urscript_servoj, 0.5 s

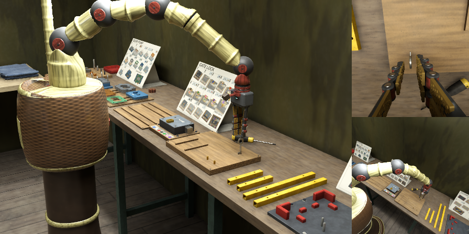R joints 28 56 15 58 0 51 -43, 708 -356 119, 0 0 -100, -26 97 0, 24. Torso joints 410. Base. Camera -19 -1983 801, 25 91 -33, 96 -27 -1
servoj([0.4867, 0.9808, 0.2666, 1.0037, 0.0051, 0.8865, -0.7518])
rq_move(208)
set_torso([0.410])
set_base([0.000, 0.000, 0.0000])

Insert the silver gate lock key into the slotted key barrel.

servoj([0.4977, 0.9912, 0.2880, 1.0102, 0.0475, 0.8204, -0.8139])
rq_move(216)
set_base([0.000, 0.000, 0.0001])
